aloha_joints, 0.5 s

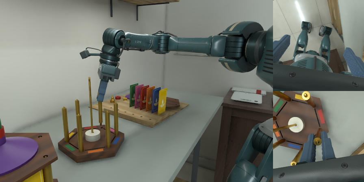R joints 92 64 -87 91 -99 83 42, 532 -398 142, 25 -7 -97, -26 -97 0, 13. L joints 153 11 -112 77 -29 101 -121, 352 26 451, 0 0 -100, 0 -100 0, 110. Torso joints 378. Base. Camera 750 254 345, -47 -84 -26, -87 49 1
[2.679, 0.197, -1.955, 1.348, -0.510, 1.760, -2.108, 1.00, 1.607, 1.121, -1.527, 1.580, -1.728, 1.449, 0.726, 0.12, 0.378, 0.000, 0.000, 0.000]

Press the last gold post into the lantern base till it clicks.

[2.679, 0.197, -1.955, 1.348, -0.510, 1.760, -2.108, 1.00, 1.586, 1.135, -1.531, 1.600, -1.738, 1.426, 0.735, 0.00, 0.378, 0.000, 0.000, 0.000]
